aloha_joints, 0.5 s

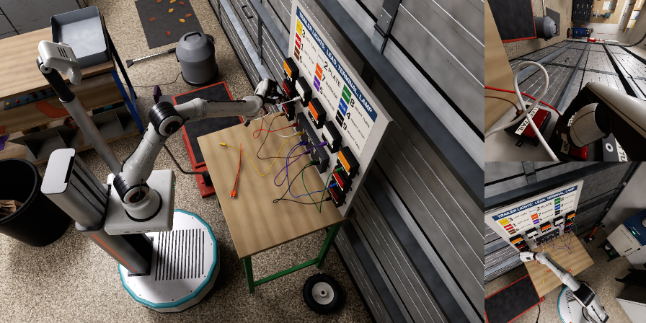R joints -31 35 88 -70 -29 1, 731 501 227, 82 25 -52, -30 95 -1, 0, tips 23 51 177, 23 80 178, 9 64 89, -15 61 79, -31 60 72. Torso joints 578. Base. Camera 557 -707 1564, -2 53 -85, 100 -5 -5
[-0.546, 0.606, 1.544, -1.227, -0.512, 0.026, 0.00, 0.023, 0.051, 0.177, 0.023, 0.080, 0.178, 0.009, 0.064, 0.089, -0.015, 0.061, 0.079, -0.031, 0.060, 0.072, 0.578, 0.000, 0.000, 0.000]

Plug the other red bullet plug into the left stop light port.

[-0.544, 0.613, 1.537, -1.226, -0.515, 0.026, 0.00, 0.024, 0.076, 0.168, 0.028, 0.055, 0.168, 0.009, 0.064, 0.088, -0.015, 0.061, 0.079, -0.031, 0.060, 0.072, 0.578, 0.000, 0.000, 0.000]
